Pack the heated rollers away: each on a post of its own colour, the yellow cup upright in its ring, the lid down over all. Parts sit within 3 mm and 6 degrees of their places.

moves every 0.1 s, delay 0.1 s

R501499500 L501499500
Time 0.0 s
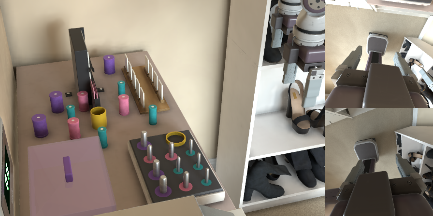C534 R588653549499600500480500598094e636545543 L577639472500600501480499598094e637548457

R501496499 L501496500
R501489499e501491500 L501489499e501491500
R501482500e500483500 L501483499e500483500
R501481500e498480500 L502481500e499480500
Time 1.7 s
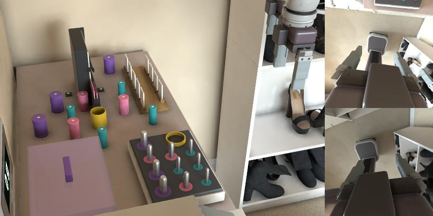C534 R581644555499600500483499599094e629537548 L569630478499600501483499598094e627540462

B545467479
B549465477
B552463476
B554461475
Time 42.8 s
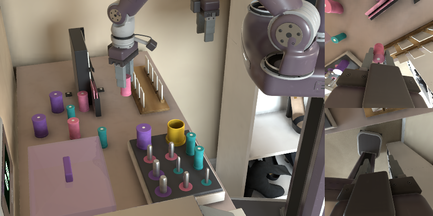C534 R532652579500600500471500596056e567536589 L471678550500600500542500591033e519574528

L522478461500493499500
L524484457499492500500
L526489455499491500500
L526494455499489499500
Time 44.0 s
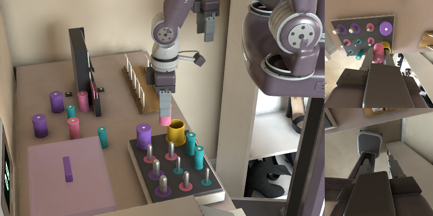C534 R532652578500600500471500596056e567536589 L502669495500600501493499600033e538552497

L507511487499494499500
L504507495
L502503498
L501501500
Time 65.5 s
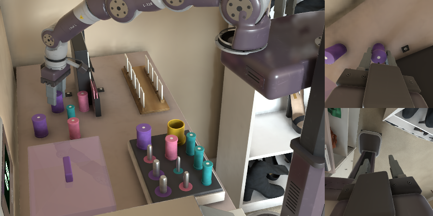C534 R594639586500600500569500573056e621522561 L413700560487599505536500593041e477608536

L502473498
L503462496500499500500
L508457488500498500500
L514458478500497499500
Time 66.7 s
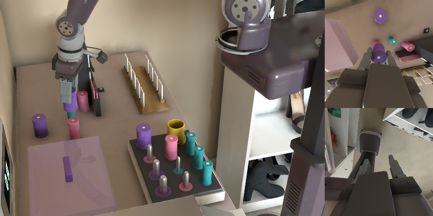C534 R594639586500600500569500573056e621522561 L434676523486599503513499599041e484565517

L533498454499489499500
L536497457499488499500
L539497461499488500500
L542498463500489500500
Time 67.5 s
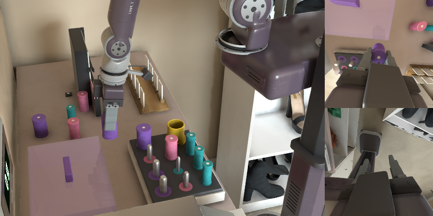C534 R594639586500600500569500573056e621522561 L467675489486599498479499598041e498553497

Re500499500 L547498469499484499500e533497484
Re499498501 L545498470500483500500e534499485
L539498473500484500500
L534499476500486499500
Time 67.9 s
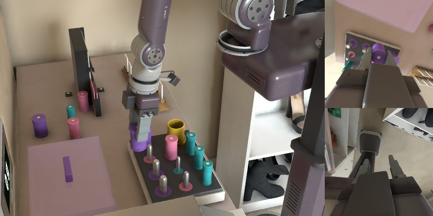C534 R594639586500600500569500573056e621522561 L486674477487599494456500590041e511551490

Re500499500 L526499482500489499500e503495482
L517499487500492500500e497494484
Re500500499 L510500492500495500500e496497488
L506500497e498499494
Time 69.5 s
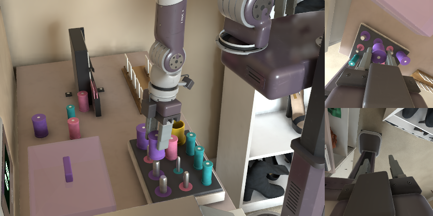C534 R594639586500600500569500573056e621522561 L496674470489599492442500582041e514549483

L499508499
L500514498
L500519498
L500522500
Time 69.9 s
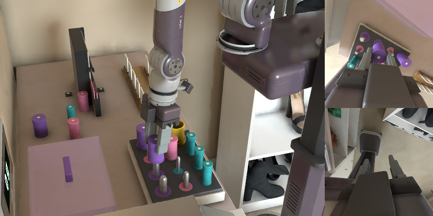C534 R594639586500600500569500573056e621522561 L496678469489599492442500582041e512552481

L500522501
L500518501
L500514501
L500508501
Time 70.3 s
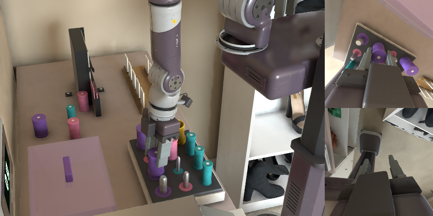C534 R594639586500600500569500573056e621522561 L496688469489599492442500582041e507561478

L500503501500500500515
hold
hold
hold
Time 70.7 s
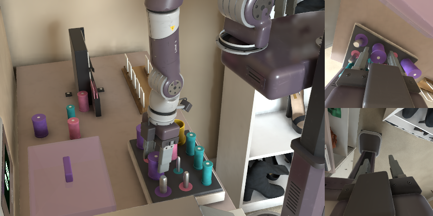C534 R594639586500600500569500573056e621522561 L496691469489599492442500582056e506564477

L501498500
L501494500
L501489501
L500481502
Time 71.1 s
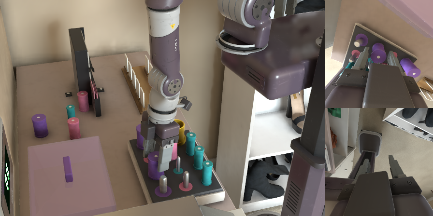C534 R594639586500600500569500573056e621522561 L496689469489599492442500582056e507563477

L496476503500502500500
L485481510500507500500
L473489519500513500510
Re500501500 L462495525500516500500e477497519
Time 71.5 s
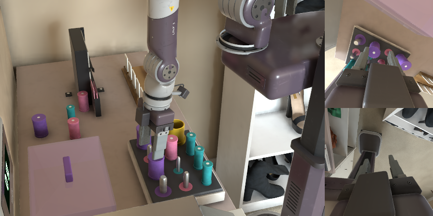C534 R594639586500600500569500573056e621522561 L491681472488599493448500586058e508555482

Re500501500 L456498528500517500500e467500518
Re500501500 L454501530500517500500e466503520
L455502531500516501500
L457501530500514501500
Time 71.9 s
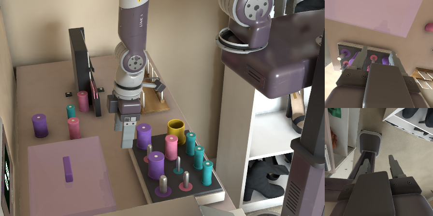C534 R594639586500600500569500573056e621522561 L472681484487599496472500596066e496555490

L459500529500512501500
L464501526500509501500
L472502520500507500500
L477502516500506500500
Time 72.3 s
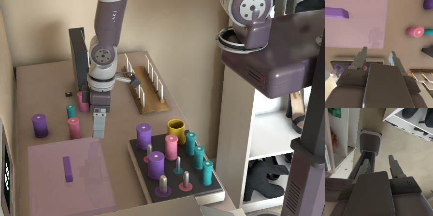C534 R594639586500600500569500573056e621522561 L455681495487599498487500599066e489559499

L478501516501505501500
L472502520501506501500
L461502525500507501500
L456503529500508500500
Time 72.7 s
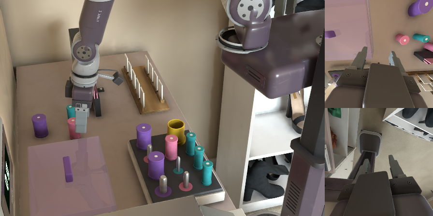C534 R594639586500600500569500573056e621522561 L443682503487599499496500600066e485563504

L455504530500508500500
L455504529500507501500
L456503528501506501500
L459503526501505501500
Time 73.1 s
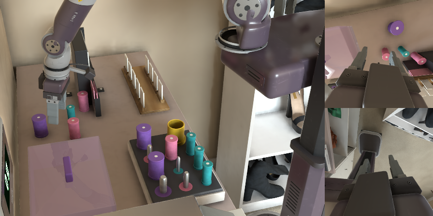C534 R594639586500600500569500573056e621522561 L422685515487599501508500600066e477574511

L463504523500504501500
L472505518500503501500
L482505511500502502500
L491504505
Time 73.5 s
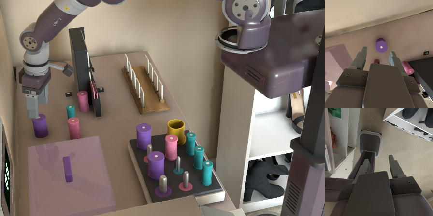C534 R594639586500600500569500573056e621522561 L408687525487599502513500599066e472589517

L498503501
L500501500
hold
hold
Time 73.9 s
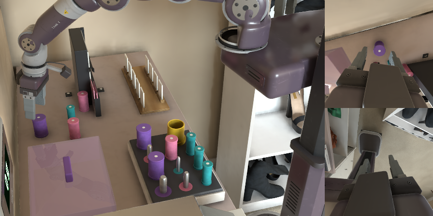C534 R594639586500600500569500573056e621522561 L406688526486599502514500599066e472593518

hold
hold
L502499499
L502498498
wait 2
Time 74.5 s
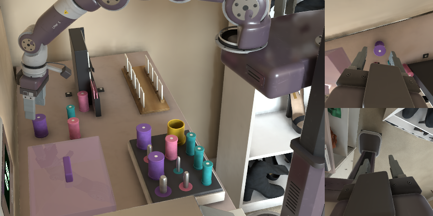C534 R594639586500600500569500573056e621522561 L406688525486599502514500599066e472592517

L503508501
L503518502
L503523502
L502523501
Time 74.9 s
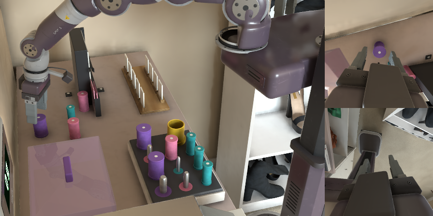C534 R594639586500600500569500573056e621522561 L407694526486599502514500599066e472596518

L502517500
L501509500
L501503500
hold
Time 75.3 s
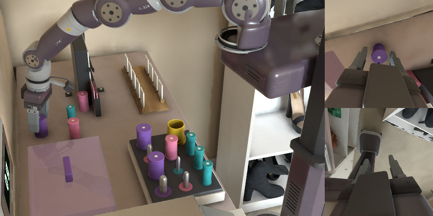C534 R594639586500600500569500573056e621522561 L407701526486599502514500599066e472604518

hold
L501499499500500500460
L501499499500500500460
L502498500500500500460
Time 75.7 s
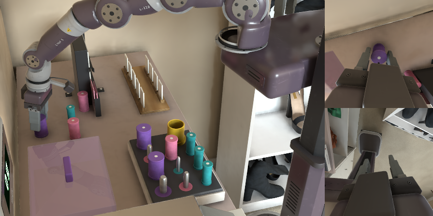C534 R594639586500600500569500573056e621522561 L407701526486599502514500599041e472604518

L502498500500500500490
L501495500500500500490
L501490499500500500490
L502481499
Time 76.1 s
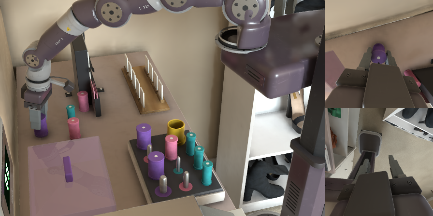C534 R594639586500600500569500573056e621522561 L407700526486599502514500599041e472604518

L504469498
L508461495500499500500
L514459490500498499500
L521461484500497497500
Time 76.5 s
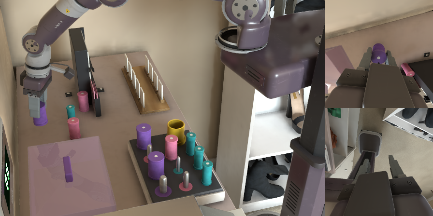C534 R594639586500600500569500573056e621522561 L409687525486599502513500599041e472590517

L528465479500496496500
L534470475500495495500
L539475472499495494500
L542480468499494494500
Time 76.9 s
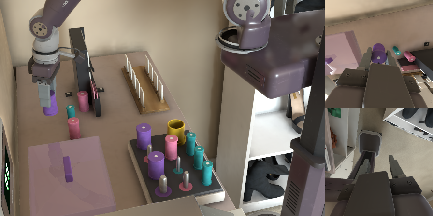C534 R594639586500600500569500573056e621522561 L421673515491600501506500600041e477570513

L544485467500492494500
L546489467500491494500
L546492467500491495500
L545494466500490497500
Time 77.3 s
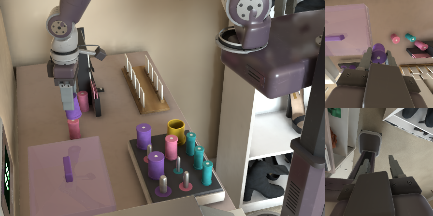C534 R594639586500600500569500573056e621522561 L440667501498600500495499600041e485557505

L545497466500489498500
L545498466499488499500
L544499466499487500500
L544500467499486501500
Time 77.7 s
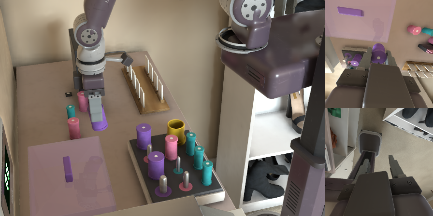C534 R594639586500600500569500573056e621522561 L460666486499600500478500597041e494549496

L544501467499485502500
L544502466498483504500
L543503466497482504500
L541503468497482504500
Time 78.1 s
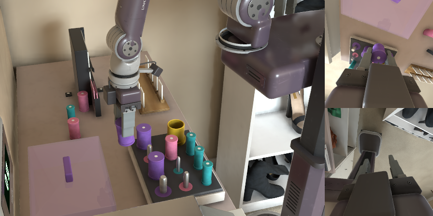C534 R594639586500600500569500573056e621522561 L479667472494600498455499589041e504545486

L539505469497482504500
L533506473497481503500e519504483
L525505480497481501500
L519505485498482501500
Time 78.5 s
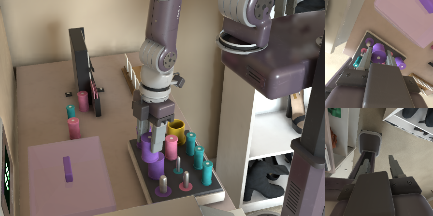C534 R594639586500600500569500573056e621523561 L493669460490599492432499574041e514545478

L516506488499484500500
L513507491499487499500
L509508494499490499500
L506507497499494499500e531519528
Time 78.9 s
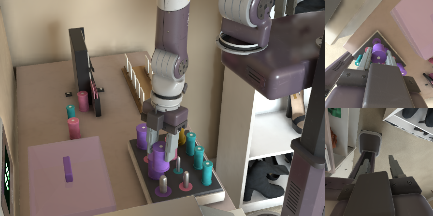C534 R594639586500600500569500573056e622523561 L500672455492599489418500557041e513546471

Re497497502 L504504499e534518533
L501497503501498501500
hold
hold
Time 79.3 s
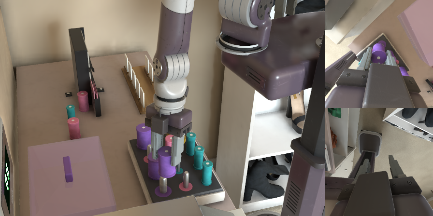C534 R594639586500600500569500573056e621522561 L503673452497599484416506553041e516548473

hold
hold
hold
hold
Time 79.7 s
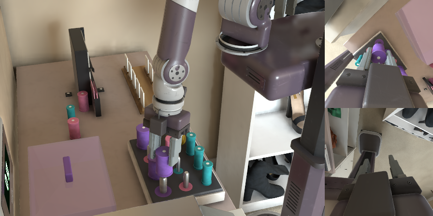C534 R594639586500600500569500573056e621522561 L501674454494599488415501553041e521552478

hold
L500499500
L499501500
L498505501
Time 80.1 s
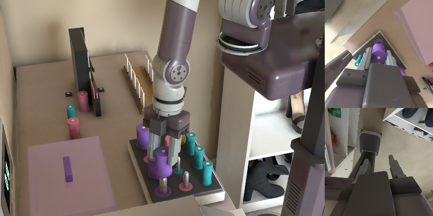C534 R594639586500600500569500573056e621522561 L501674454493599489415500553041e521552478

L498511501
L499517501
L500521501
L499523501
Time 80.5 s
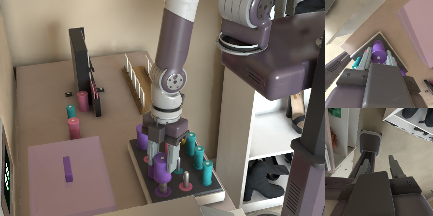C534 R594639586500600500569500573056e621522561 L500680454495599488415502553041e520557478

L499522502
L498517502
L498512502e495510494
L498506502
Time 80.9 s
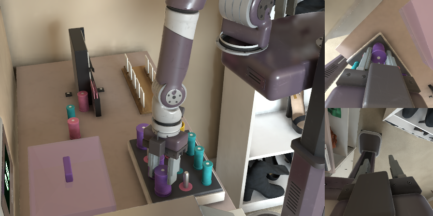C534 R594639586500600500569500573056e621522561 L500689454494599488415501553041e519566477

L498502502501501501515
hold
L499500502500500501500
hold
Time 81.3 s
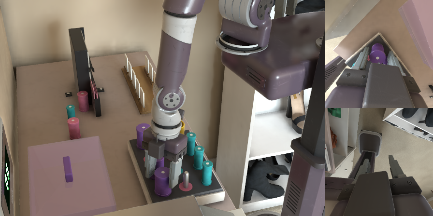C534 R594639586500600500569500573056e621522561 L500691454493599489416500554056e518567475

L501496500
L502493500
L501486500
L501479502
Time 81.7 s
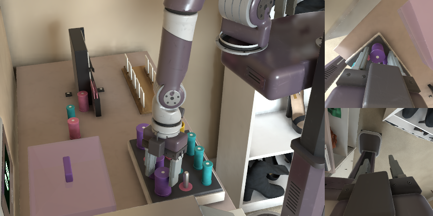C534 R594639586500600500569500573056e621522561 L500689454493599489416500554056e518566476

L496479506500503500500
L489485514500509500500
L484491521500514500500
L480495525500516500500
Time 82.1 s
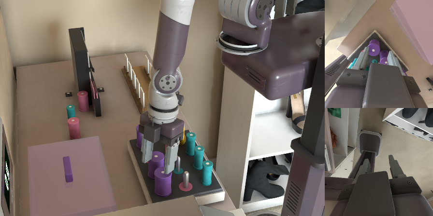C534 R594639586500600500569500573056e621522561 L496681458492599489421500561056e517558478

L484498520501513500500
L493500510501507500500
L499500503
Le496499497
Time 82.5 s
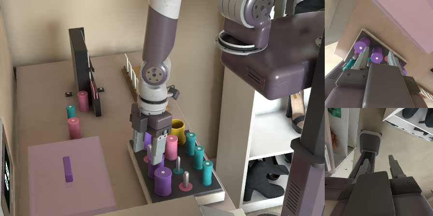C534 R594639586500600500569500573056e621522561 L491680464491599491431500572056e512556481

hold
hold
Le496499497
Le499500500
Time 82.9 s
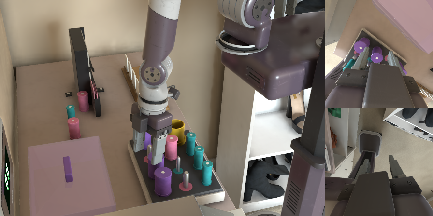C534 R594639586500600500569500573056e621522561 L491680464490599491431500572056e512556481

Le495499497
Le497499498
Le494498496
Le494498496
